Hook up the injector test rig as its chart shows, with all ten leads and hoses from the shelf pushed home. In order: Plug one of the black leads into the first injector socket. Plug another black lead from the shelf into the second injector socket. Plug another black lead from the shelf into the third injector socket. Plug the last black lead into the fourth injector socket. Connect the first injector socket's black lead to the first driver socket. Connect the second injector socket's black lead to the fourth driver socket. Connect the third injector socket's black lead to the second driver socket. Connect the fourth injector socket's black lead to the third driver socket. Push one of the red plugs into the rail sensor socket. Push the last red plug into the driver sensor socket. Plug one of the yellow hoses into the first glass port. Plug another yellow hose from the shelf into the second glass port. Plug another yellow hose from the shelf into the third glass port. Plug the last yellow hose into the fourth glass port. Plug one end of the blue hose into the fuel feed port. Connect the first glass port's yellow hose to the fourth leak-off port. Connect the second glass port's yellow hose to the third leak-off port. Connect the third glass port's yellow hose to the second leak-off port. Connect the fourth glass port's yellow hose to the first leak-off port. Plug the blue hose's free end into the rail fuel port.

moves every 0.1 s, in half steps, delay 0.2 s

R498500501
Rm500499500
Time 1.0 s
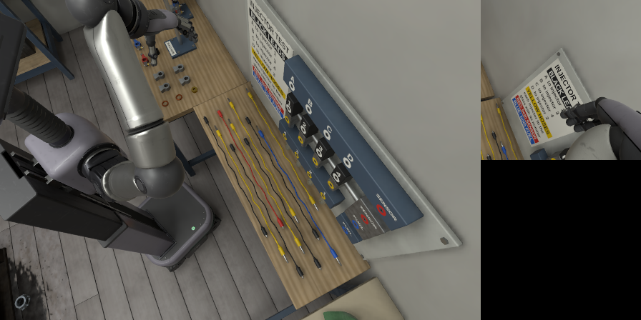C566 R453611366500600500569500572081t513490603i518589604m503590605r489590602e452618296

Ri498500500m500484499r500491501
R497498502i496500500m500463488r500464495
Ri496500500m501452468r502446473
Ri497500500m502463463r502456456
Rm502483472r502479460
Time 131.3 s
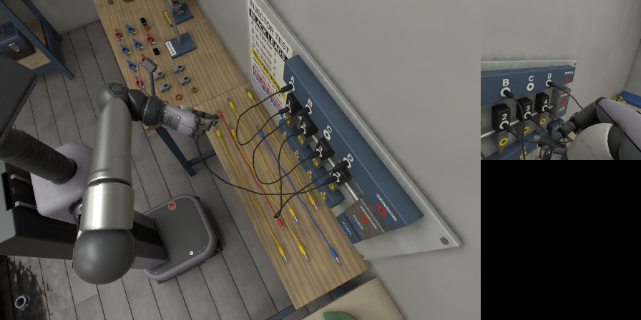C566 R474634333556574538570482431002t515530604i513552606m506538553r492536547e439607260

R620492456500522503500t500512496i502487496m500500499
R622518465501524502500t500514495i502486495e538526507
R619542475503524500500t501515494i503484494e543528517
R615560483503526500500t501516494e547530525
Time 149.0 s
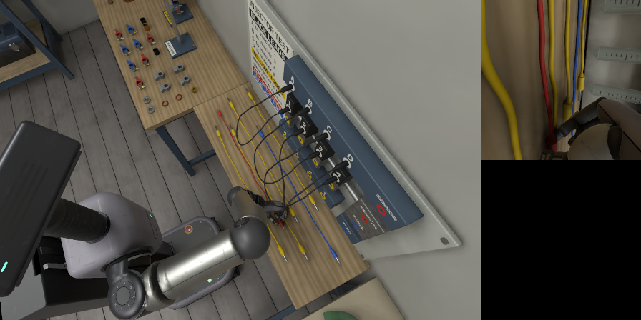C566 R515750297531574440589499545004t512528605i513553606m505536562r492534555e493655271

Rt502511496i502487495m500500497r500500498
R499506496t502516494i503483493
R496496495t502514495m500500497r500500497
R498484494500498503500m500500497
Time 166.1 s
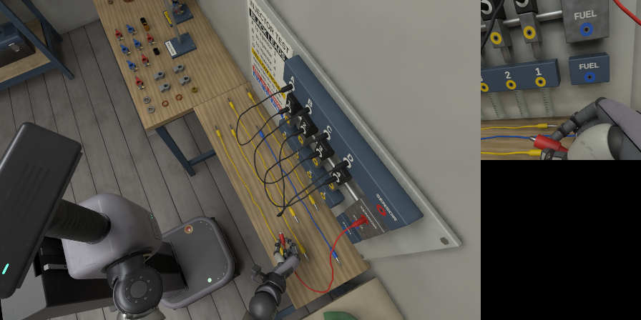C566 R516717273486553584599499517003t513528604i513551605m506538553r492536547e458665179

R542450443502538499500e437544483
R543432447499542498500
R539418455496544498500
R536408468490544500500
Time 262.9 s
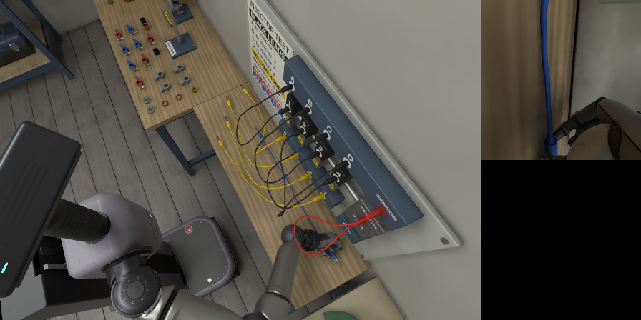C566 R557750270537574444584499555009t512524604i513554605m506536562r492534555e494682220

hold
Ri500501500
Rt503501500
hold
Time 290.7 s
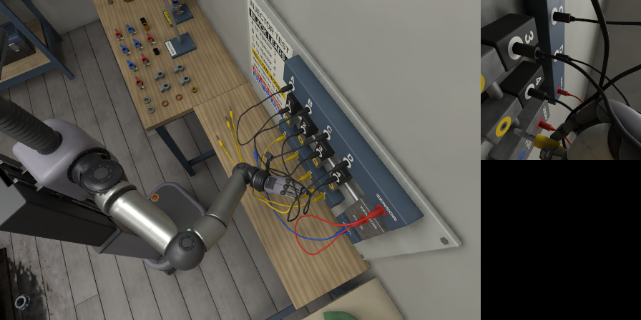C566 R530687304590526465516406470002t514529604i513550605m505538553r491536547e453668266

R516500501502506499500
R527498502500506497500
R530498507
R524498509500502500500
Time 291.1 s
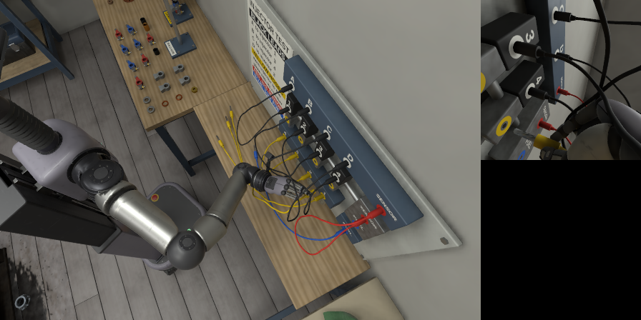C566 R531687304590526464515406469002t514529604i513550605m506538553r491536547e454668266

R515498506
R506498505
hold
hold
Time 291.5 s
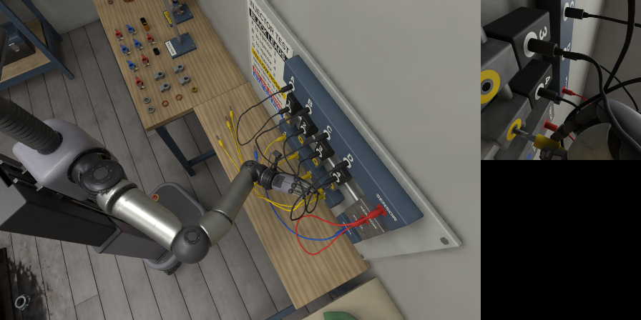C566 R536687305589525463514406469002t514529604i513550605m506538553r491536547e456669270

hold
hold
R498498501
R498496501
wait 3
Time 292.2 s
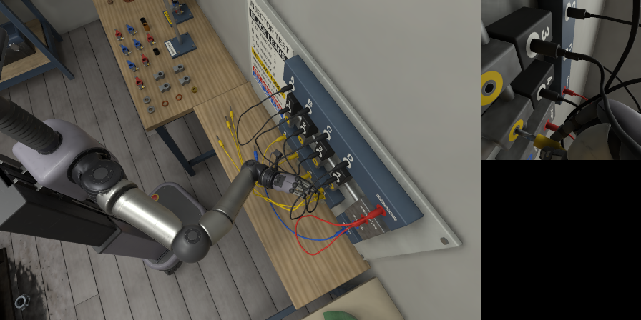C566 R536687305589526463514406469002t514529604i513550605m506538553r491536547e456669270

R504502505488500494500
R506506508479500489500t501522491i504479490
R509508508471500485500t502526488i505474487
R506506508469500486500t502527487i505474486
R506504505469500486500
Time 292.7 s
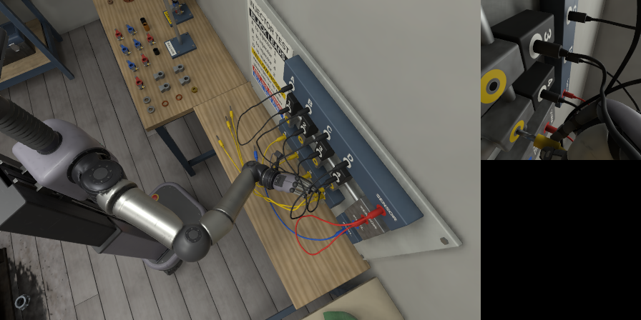C566 R537687305590521461511404474002t514529604i513550605m506538553r491536547e457670271

R505504506469500486500i505473486
R506504505468500484500
R509504506472500486500
R510500507493500498500
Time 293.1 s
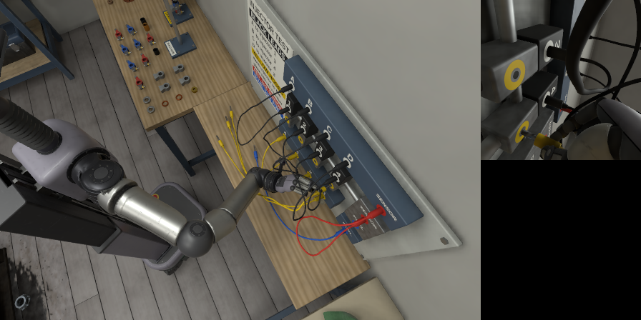C566 R538688306591506459502400492001t514530604i514550605m506538553r491536547e458672273

R510498507517500509500
R510496507533498517500
R512496506540498520500
R513496508541500521500
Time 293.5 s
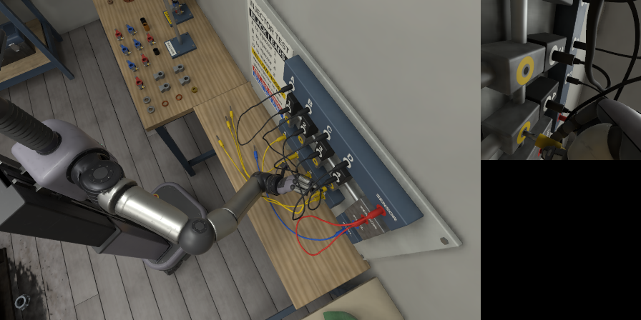C566 R539688306591499458499400499001t513531604i513550605m506538553r491536547e459673275

R513496508543500523500
R516498508543500523500
R516498508541498521500
R516500508529498515500
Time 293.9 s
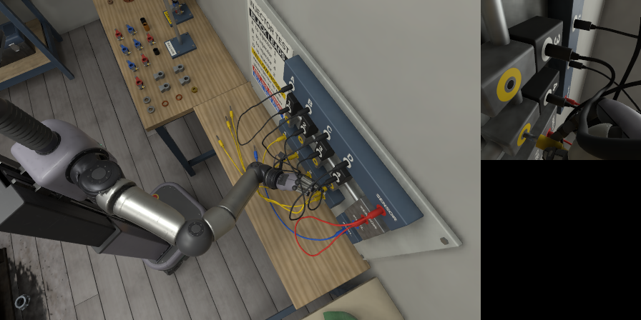C566 R539687306590519460509404475001t511531604i513550605m506538553r491536547e458671274

hold
hold
hold
R513510508486498495500
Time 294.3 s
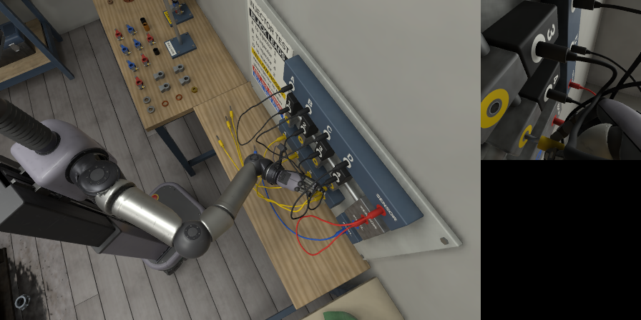C566 R539687307588534466518411458000t509531603i513550605m506538553r491536547e458669273

R516514511472498489500e505514514
R516516511462498483500e508520517
R517514509459500483500
R516512508458498481500
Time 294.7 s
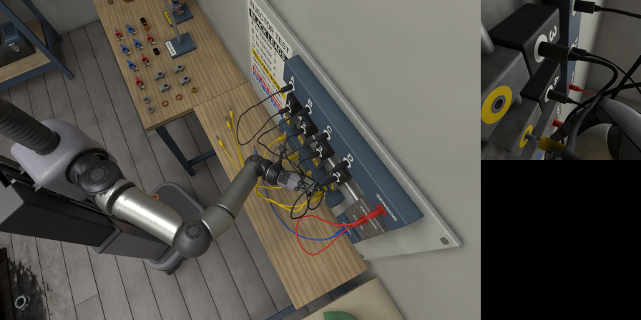C566 R540687307589529464515408464000t509531603i513550605m506538553r491536547e458670273

R515510506458500481500
R512510503458500481500
R510510503459500483500
R510508503470498487500
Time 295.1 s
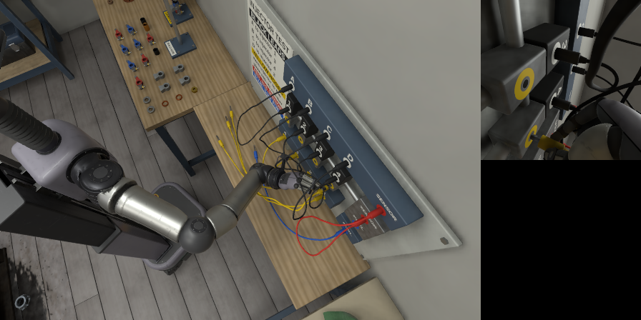C566 R541688308591509459504401487000t510531603i513550605m506538553r491536547e459673276

hold
hold
hold
R511504504500500503500
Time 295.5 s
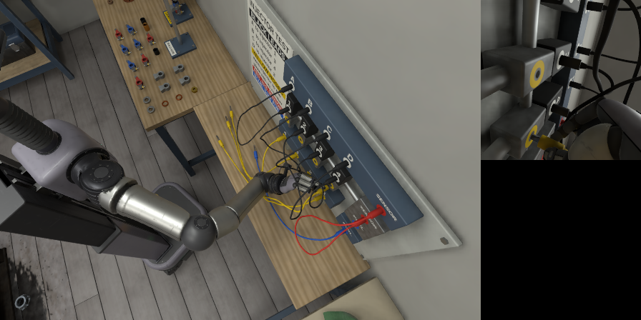C566 R541688307591493459494400505000t510531603i513550605m506538553r491536547e460674277

hold
hold
R506502501
R502500499t504520492i504478490m500500502r500499502
R502500499t503506498i502491497m500499506r500499504
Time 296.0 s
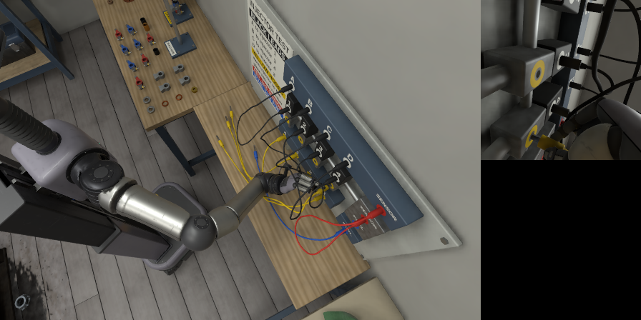C566 R541688307591493459495400506000t510531603i513550605m506538553r491536547e460674277

R502500499t502495501i500502500m500499505r501497506
R498500497498492501500t502493501i499504500m500499507r500499505
R492498493498482501500t502493501i499504500r500499505
R487496490498474501500t500495501m500500504r500500503
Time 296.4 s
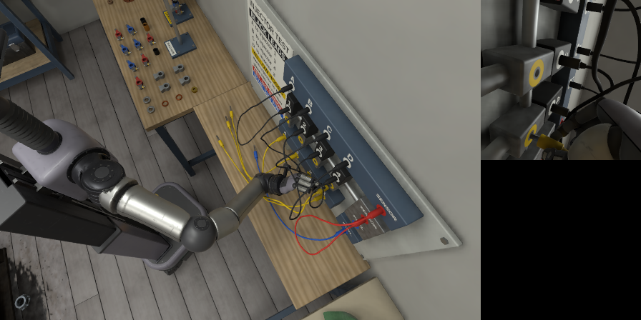C566 R541688307591493459495400506003t512529604i513552605m506537558r492534552e459674276

R484494489500472503500t500498500i499501500
R484494489500472503500t499500500
R486496491498474501500
R486496491498474501500i500499500
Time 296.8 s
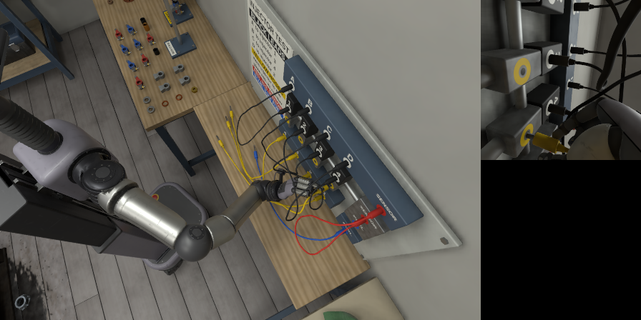C566 R539688306596494473495400506010t513523605i512556605m506536562r492534555e457672271

R486496491498472501500
R487496490498472501500
R488496491498472501500
R492498493498474501500
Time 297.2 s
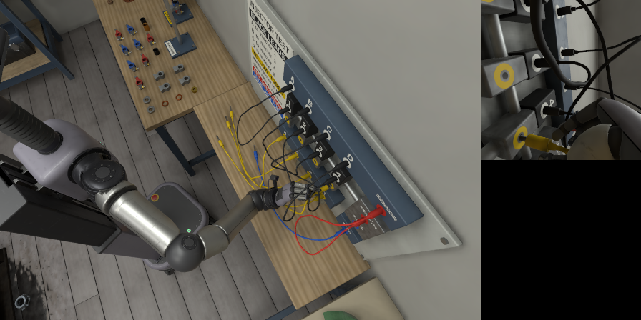C566 R537688305599495489496400506009t512524605i513555605m506536562r492534555e453669265

R494498495498474501500
R495498496498482501500
hold
hold
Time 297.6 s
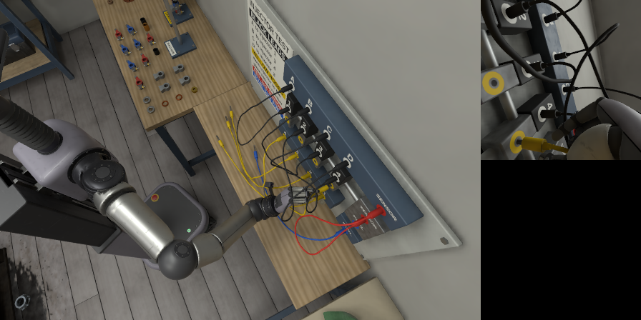C566 R536687304600496505495400506009t512524605i513555605m506536562r492534555e449667261

hold
hold
hold
hold
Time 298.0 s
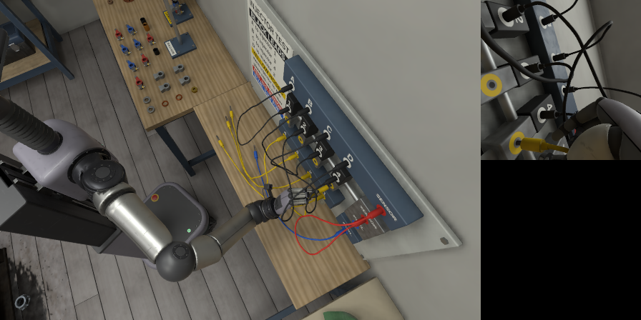C566 R536687304600496507496400506009t512524605i513555605m506536562r492534555e448667260

R500500503t500506500i500495500
R501500504
Ri501494500
R502500503t501505499i501495499
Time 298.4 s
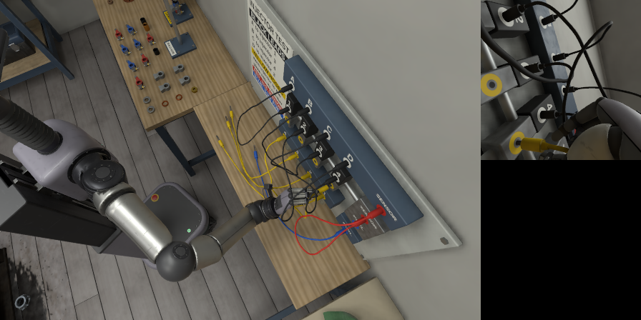C566 R536687304600496507495400506006t512526605i513552606m506536562r492534555e448667260

R510498507t502517494i503484494m500500498r500500499
R520498513t501506498i501495498m499500500r500499500
R525498516t501512495i502488495m500500498r500500498
R532502519t502520491i503481491m500500497r500500498
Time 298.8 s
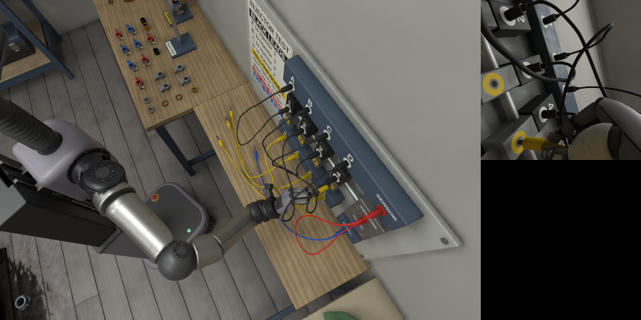C566 R536687304600496507495400506000t513532604i514546605m506537561r492534555e449667260

R536504521t504525488i505476487
R537506522t506527486i505474485m500500497r500500498
R538510527500498503500t507522488i504480488m500500497r500500498
R536512528t507519490i504483490r500500498
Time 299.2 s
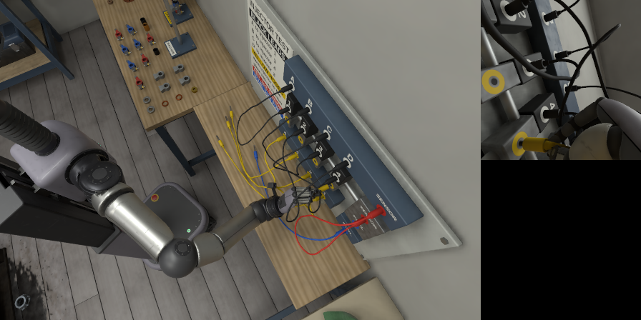C566 R539686304600494506494400506000t509537601i515540602m505537558r492534552e451668263

R523510523r500500498
R499508516m500500498r500500498
R495508514t507516492i503485491m500500498r500501498
Rt507514494i503486493m500500498r500501498
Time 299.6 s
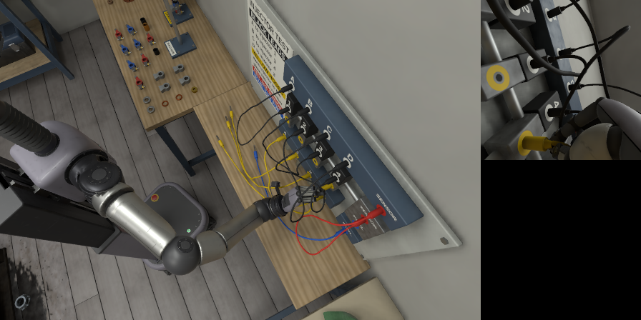C566 R541686305600494506494400505000t508540600i515539602m505537556r492534550e452669264

Rt507512495i503487493m500500498
Rt506510496i502488494r500501499
Rt507508497i502490496r500501499
Rt506505498i501493497
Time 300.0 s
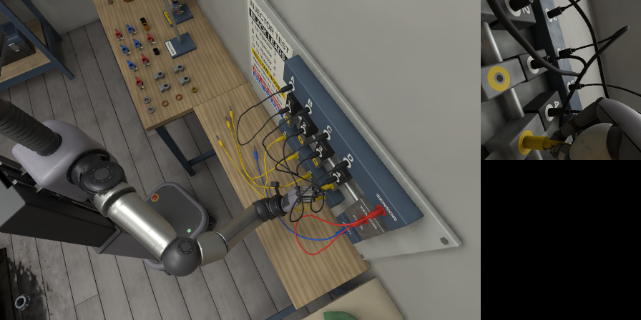C566 R541687305600495506495400505000t508540601i515540602m505538554r492535548e451669263

Rt506500501i500498500m500501498r500501498
Rt505495502i499503501m500500499r500501499
R501502514t505493503i499505502m500500501r500500501
R500500510t505492502i499507502m500500503r500499504
R499498506t504491502i499510502m500499504r500498506
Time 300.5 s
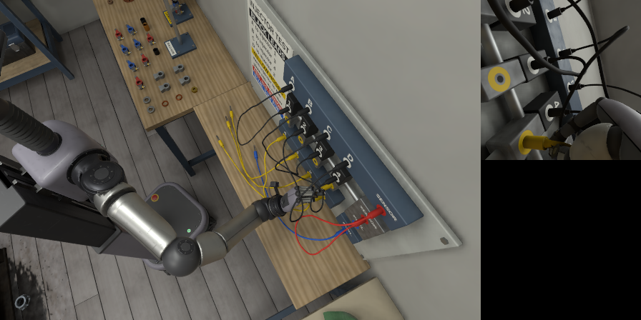C566 R540687305600495507495400505000t508537602i514541604m505538552r491536546e451669263

Rt502492501i499510501m500499508r500497506
R495498504t501493500i499508500r500498507
R486498501t501495500r500499506
R473498501t500498500
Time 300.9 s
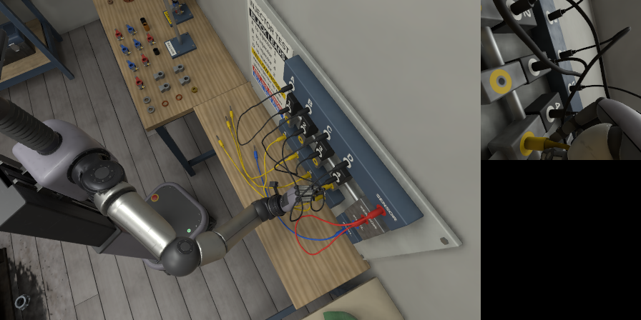C566 R540687306600496507495400506004t512527605i513551606m506537557r492534552e451668263

R464500499m500500502r500501503
R464500499t500501500r500501500
Rr500500498
Rr500500498
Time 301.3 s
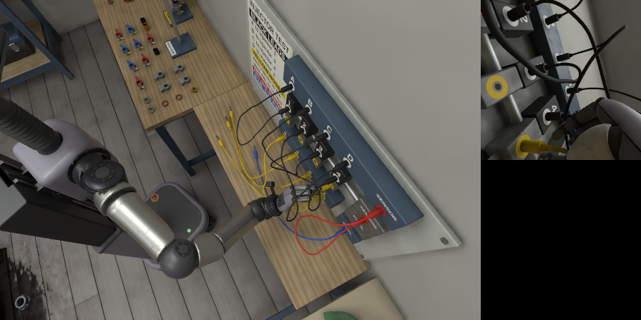C566 R537687305600496508495400506010t513523605i513555605m506537562r492533557e449668261

hold
R498500501
hold
hold
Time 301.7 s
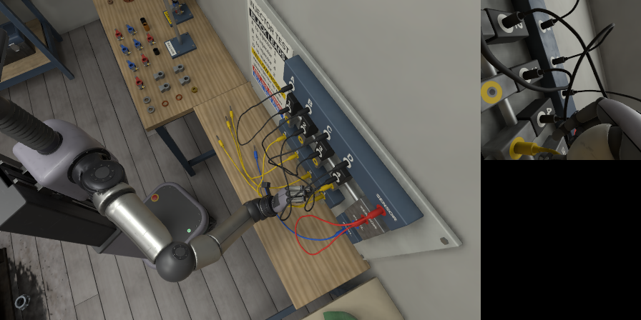C566 R534687305600496508495400506009t513524604i513555605m506537563r492534556e448667260

hold
hold
R486508515
R472520529501498502500
R447546536508488504500
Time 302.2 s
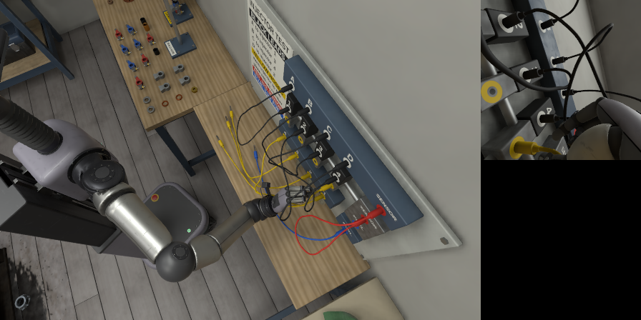C566 R534687305600496508495400506009t513524604i513555605m506537563r492534556e448667260

R429570532514478509500
R415584527522472513500
R411586528525468516500
R407572540526470521500i500499500
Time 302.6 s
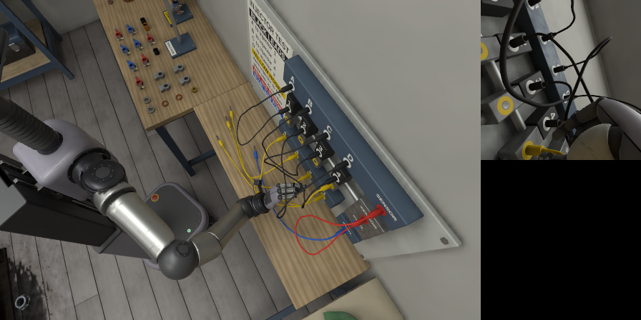C566 R527694310599498513497400502009t513524604i513555605m506537563r492534556e449668261

R406556559525474526500
R408532577524480532500
R412514592521484534500
R417500603518488537500
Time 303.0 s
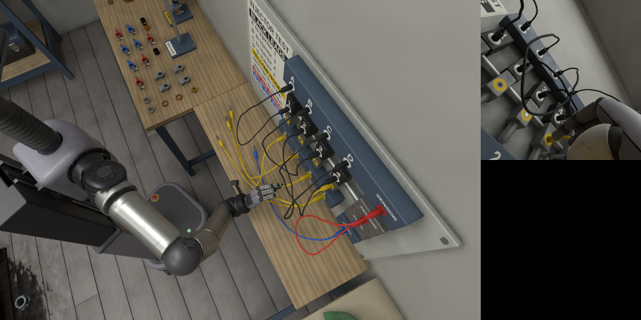C566 R511708317595506531510401487009t513524604i513555605m506537563r492534556e451671263

R421496608516490538500
R425498612516488541500e523524540
R430504613514488542500
R435516612513486543500
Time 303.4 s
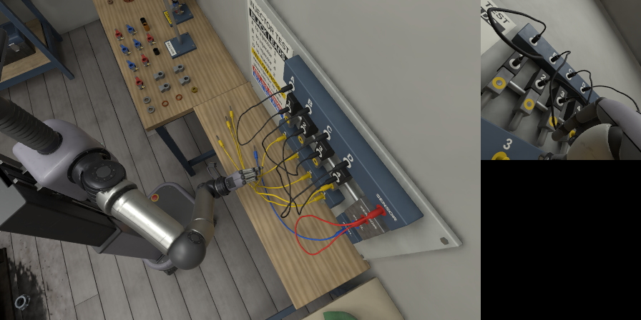C566 R496710334589522540533408477009t513524604i513554605m506537563r492534556e454673267

R440524613511486542500
R445534612509484541500
R451540608509484541500
R457542598507482542500
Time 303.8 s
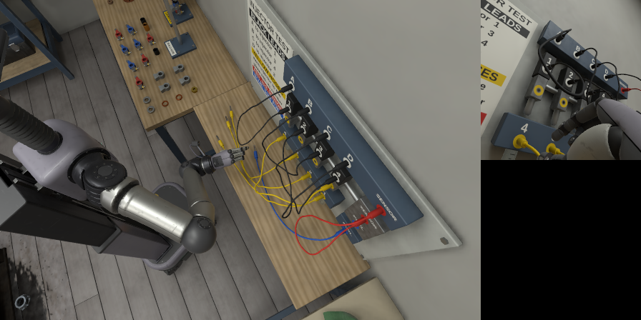C566 R484713354578540548556422473009t513524604i513554605m506537563r492534556e459678278

R464542588504480542500
R471538577504478542500
R475536567503478540500e503506520
R481534557501478542500e502500506
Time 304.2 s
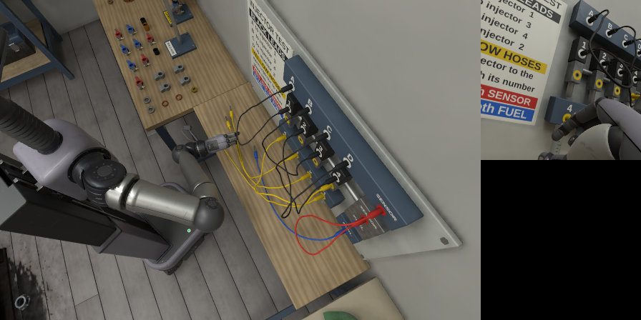C566 R476721372561555558577440477009t513524604i513554605m506537563r492534556e463683290

R486530548500476540500
R490526540500476540500
R493526533499476538500
R495526529499476538500
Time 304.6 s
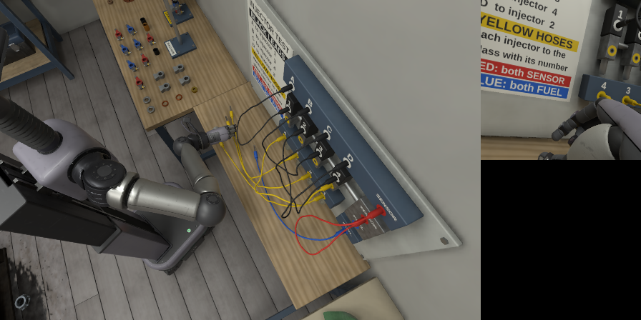C566 R472728383537566565591461487009t513524604i513554605m506537563r492534556e464684293

R496526531499474538500
R496528531499476538500
R495530534499478536500
R496528531501482527500
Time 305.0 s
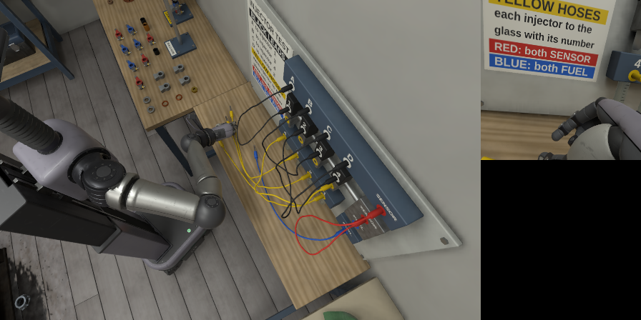C566 R470733388511572568599484501009t513524604i513554605m506537563r492534556e464681291

R495526526502488519500
R496516518500494510500
hold
hold
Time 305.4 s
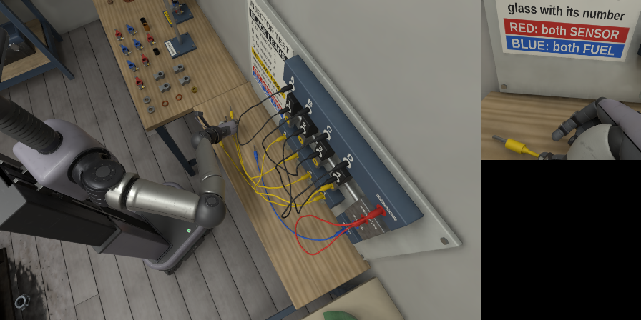C566 R469738394490572569599502513009t513524604i513554605m506537563r492534556e464680292

hold
R498506511500498500500
R502512526
R506526548500496500500
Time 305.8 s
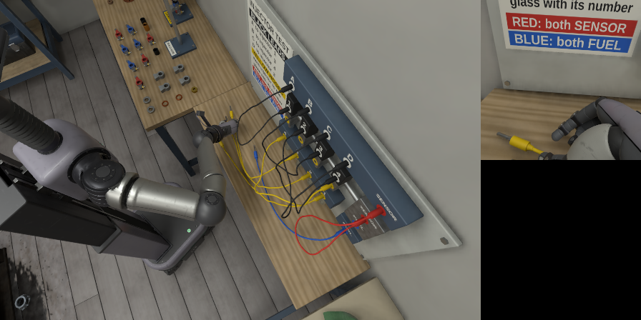C566 R469739395488572568599504513009t513524604i513554605m506537563r492534556e464681293

R510538563
R506548561e498534560
R501552547e493538550
R497544530
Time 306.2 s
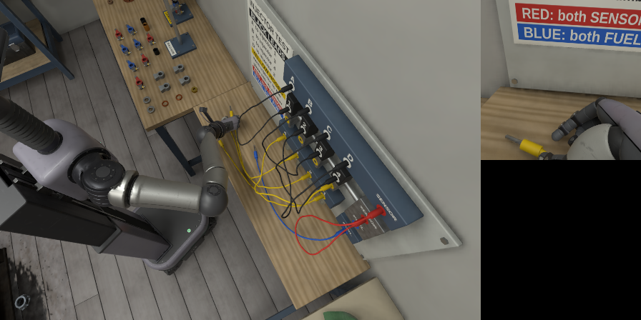C566 R470744403487572568599504515009t513524604i513554605m506537563r492534556e465683300

R498532517
hold
Ri500502501
Ri499503501
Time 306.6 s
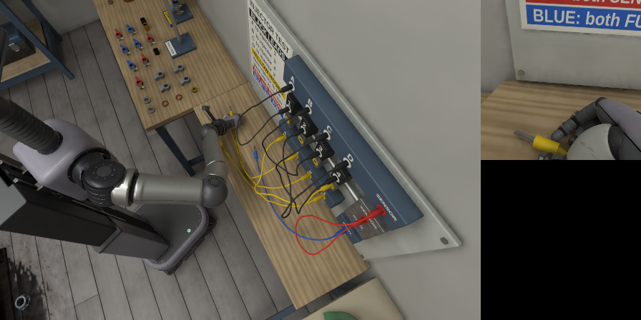C566 R470750408487572569599503515008t513524605i513553605m506537563r492534556e464688307

hold
Rt499500500
Rt499504500i499499501
Rt499505500i499497501
Ri500496500
R494512502498498501500i500494500
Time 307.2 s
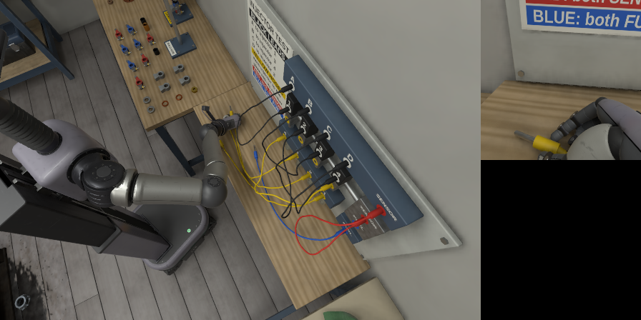C566 R470750408487571569599503515006t513525605i513552605m506537563r492534556e464689307

Rt500506498i501494498m500500499r500500499
Rt501512496i502489496m500500497r500500497
Rt501517494i502484493
R494504502t501515495m500500497
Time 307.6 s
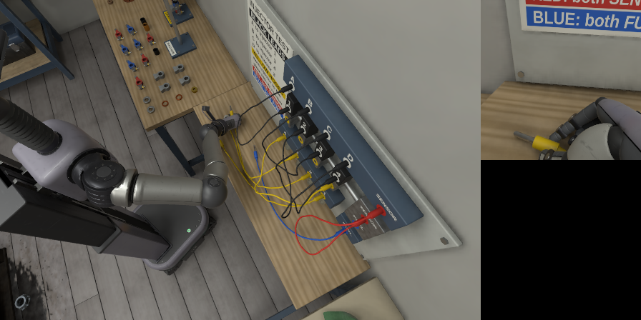C566 R471750408487571569599502516003t513527605i514550606m506537562r492534555e464689307

R496496501t501515495m500500497r500500498
R495478496i503484494r500500498
R496462491m500500497r500500498
R498456487t501513496i502487495r500500498
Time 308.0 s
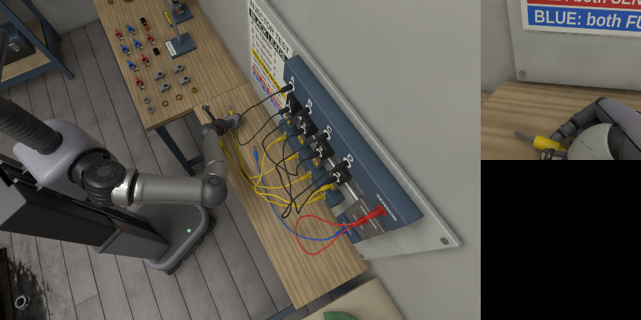C566 R470750408487572568599503516002t513528604i513549605m506537558r492534552e464688307

R498464487t500509497i501492497m500500497r500500498
R498478491t501507498i501493498r500500498
Rm500500498r500501498
Rm500501499
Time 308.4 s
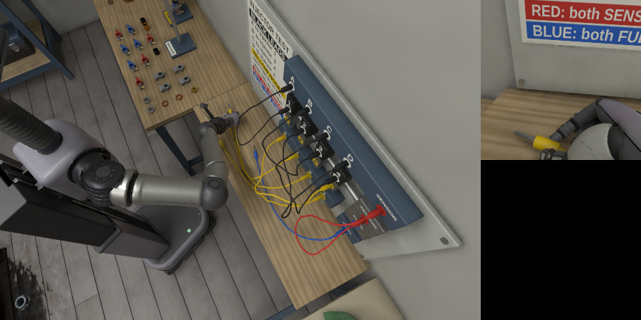C566 R470744406486572568599503516003t513528604i513550605m506537555r492534550e465685305

Rr500501499
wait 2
Re504484509
Re510460523
Re513442533
